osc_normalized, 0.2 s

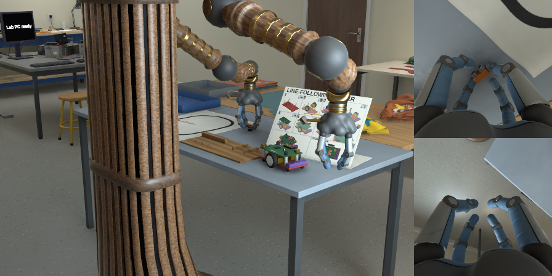R 390 -469 900, 0 0 -100, 99 -17 0, 38, tips 0 -29 179, 29 0 179, 0 29 179, -29 0 179. L 787 354 815, 0 0 -100, 8 100 0, 41, tips 0 24 184, 38 0 179, -1 -37 183, -37 0 178. Base. Camera -1030 -1512 1467, 61 74 -27, 77 -64 -1

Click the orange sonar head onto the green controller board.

[0.000, 0.000, 0.000, 0.000, 0.000, 0.000, 0.61, 0.000, 0.000, 0.000, 0.000, 0.000, 0.000, 0.000, 0.000, 0.000, 0.000, 0.000, 0.000, 0.001, -0.003, 0.056, 0.000, 0.000, 0.000, 0.73, 0.000, 0.000, 0.000, 0.000, 0.000, 0.000, 0.000, 0.000, 0.000, 0.000, 0.000, 0.000, 0.000, 0.000, 0.000]
